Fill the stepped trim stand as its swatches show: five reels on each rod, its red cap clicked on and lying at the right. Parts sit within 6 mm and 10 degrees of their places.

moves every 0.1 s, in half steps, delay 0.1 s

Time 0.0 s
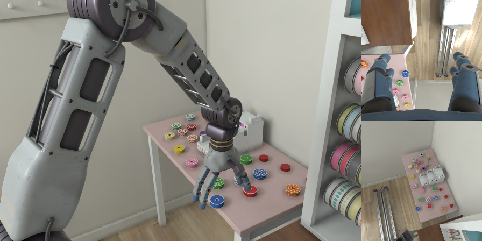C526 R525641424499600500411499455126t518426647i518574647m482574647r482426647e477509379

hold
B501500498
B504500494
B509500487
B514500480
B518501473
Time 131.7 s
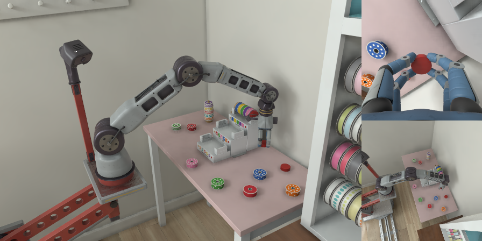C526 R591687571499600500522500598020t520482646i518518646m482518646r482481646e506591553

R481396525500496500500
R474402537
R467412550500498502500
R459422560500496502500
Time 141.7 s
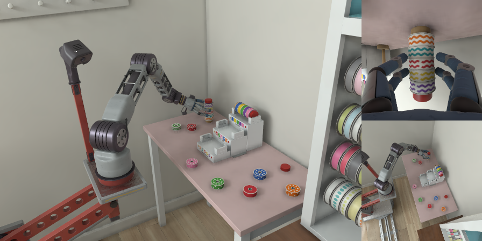C526 R532695682590543494506500600054t519465646i518536646m482536646r482464646e452600623

Rt500505499i500491498m500490498r500510498
Rt500512497i500481495m500480495r500520495
R500496500t500518495i500474492m500473492r500527492
R500480498
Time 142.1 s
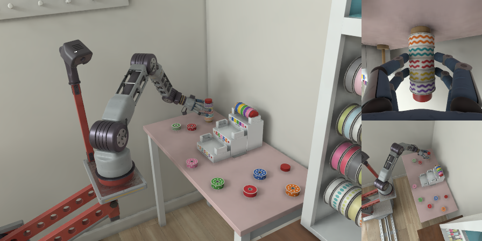C526 R532695683590543494506500600048t519468646i518532646m482532646r482468646e452600623

R500462496500500502500m500476493
R499444478503502512500r500524493
R498438458505506524500
R497442440510508532500
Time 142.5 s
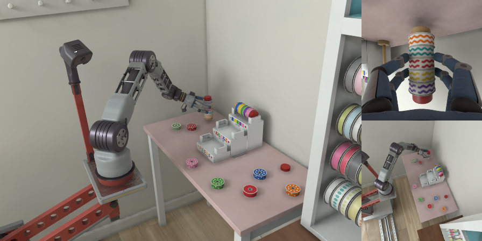C526 R532688681589546494507500600047t519468646i518531646m482532646r482469646e452594620

R494460432510510536500
R494470426512512535500
R496476428514512533500
R498480430514514531500
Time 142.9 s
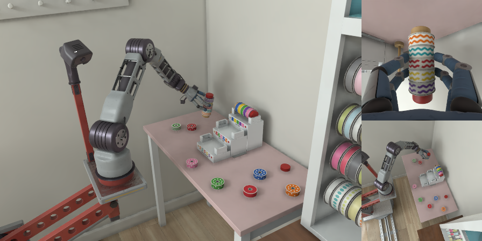C526 R530679667575566493514495599047t519468646i518531646m482532646r482469646e452578605

R498482430514516531500
R496484432516516531500
R498484432518516531500
R498486432520516529500
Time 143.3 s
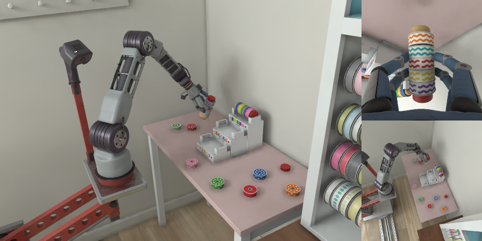C526 R529676653558581494526489596047t519468646i518531646m482532646r482469646e454567592

R498488430519518527500
R498488430521518525500
R500492432523518525500
R502492430525518523500
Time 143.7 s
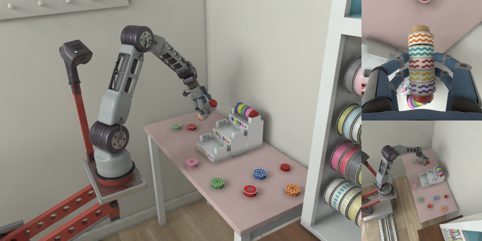C526 R528673637538592502543480588047t519468646i518531646m482532646r482469646e455559575

R502494430525516523500
R502494428527516521500
R502498428527516519500
R502502428529516518500
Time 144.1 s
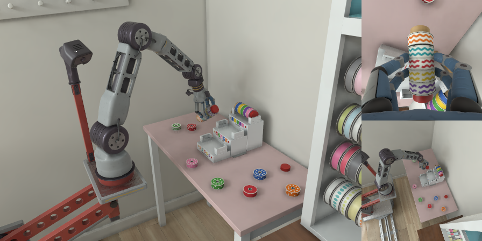C526 R528672622525595517556472578047t519468646i518531646m482532646r482469646e454554562

R504504428531516516500
R508506425531514514500
R508508423531514514500
R510514421533512512500
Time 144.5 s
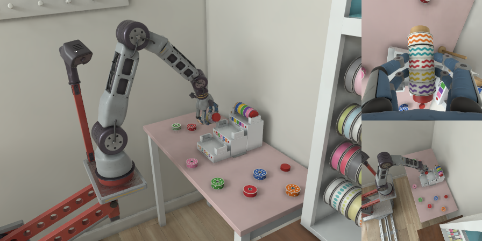C526 R529673607517592535568463563047t519468646i518531646m482532646r482469646e455552552

R510520421535512510500
R512534429534510508500
R511546441530508506500
R508544464518504503500
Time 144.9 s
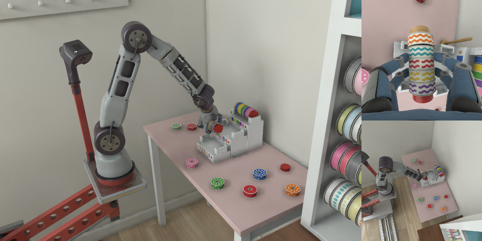C526 R531677594515583553575456549047t519468646i518531646m482532646r482469646e461553545

R503532484508502500500
R500518496
hold
hold
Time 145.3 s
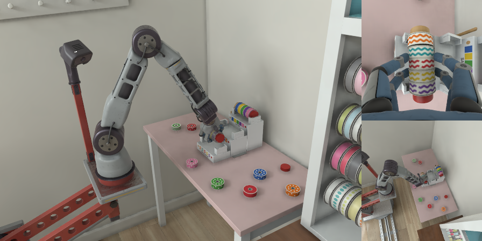C526 R532684589515578560577452543047t519468646i518531646m482532646r482469646e469557543

hold
R502502500
R502506500500502500500
R504510498500504500500
R502510498500504500500
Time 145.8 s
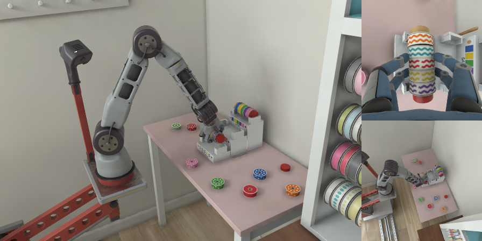C526 R532685589516579560577452542047t519468646i518531646m482532646r482469646e470557543

R502510498
R500510500
R500510500
R500510502502500500500
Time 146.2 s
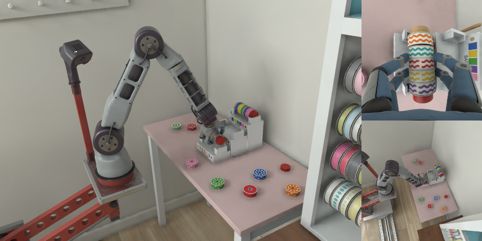C526 R533687589517579560578452541047t519468646i518531646m482532646r482469646e471558543

R498510504
R498510504502500502500
R498510502502500502500
R500512500504500502500
